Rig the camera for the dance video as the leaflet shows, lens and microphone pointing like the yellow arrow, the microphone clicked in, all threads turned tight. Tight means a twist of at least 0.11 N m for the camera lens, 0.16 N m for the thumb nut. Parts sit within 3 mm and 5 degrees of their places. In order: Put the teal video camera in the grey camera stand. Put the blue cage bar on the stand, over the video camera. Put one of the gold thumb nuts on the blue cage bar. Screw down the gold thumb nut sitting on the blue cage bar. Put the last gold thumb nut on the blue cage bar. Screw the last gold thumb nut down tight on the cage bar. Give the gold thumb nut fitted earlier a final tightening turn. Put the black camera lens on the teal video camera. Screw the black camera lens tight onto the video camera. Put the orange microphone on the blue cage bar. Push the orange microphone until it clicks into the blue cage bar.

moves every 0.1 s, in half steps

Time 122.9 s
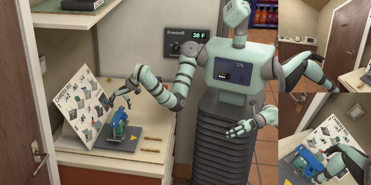C528 R476689565500600502402500520072t513497604i518582606m503582605e543697586 L591692519413545519533525591081t513510603i518411604m503411605e696718554

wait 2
Rt500499500i500501500m500495499
Rt500497500i498503500m500477493
Rt500494500i496506499m501460476
Rt500493499i496506498m502462462
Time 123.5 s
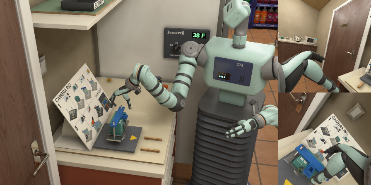C528 R476689565500600502402500520066t513494604i516586605m503560599e543697586 L591692519413545519533525591081t513510603i518411604m503411605e696718554

hold
Rm501492481
Rm500498494
Rm500499495
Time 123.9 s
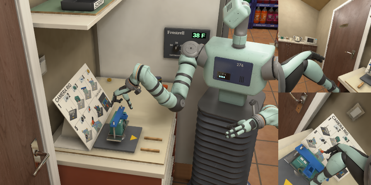C528 R476689565500600502402500520060t513489603i513587605m505537566e543697586 L591692519413545519533525591081t513510603i518411604m503411605e696718554

R499498504t500502501i499497501
R497498523498506500500t500508501i499492501e492508510
R493496549498512500500t500511501i499488500
R487496577500518500500t500512501i500489500
